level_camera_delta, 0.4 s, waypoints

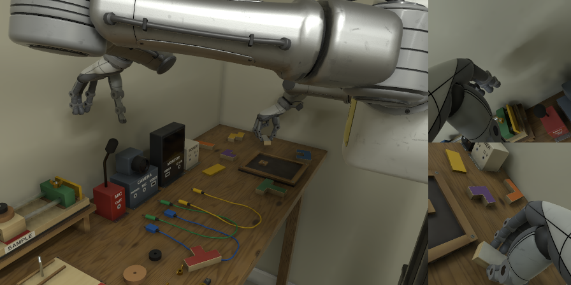R 249 562 1386, 1 100 0, -100 1 -3, 24, tips 15 28 134, 25 68 136, 7 69 135, -11 47 60. L -249 292 823, 0 100 0, 91 0 -42, 104, tips 9 10 133, 25 -112 135, 6 -113 135, -11 -113 131. Base. Camera 621, 2 40 92, 100 -6 0

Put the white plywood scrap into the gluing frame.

R468493417500534500480t502520494i498489497m499488495r500500500 L500500499500500500500 B500500500
